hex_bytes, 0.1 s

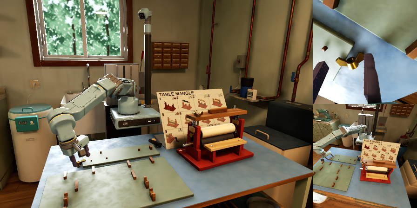R -320 427 729, 13 98 16, -46 20 -86, 57. Base. Camera 454, 0 23 97, 100 -1 0

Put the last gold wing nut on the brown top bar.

7FF7F38387F880D80834E800800800
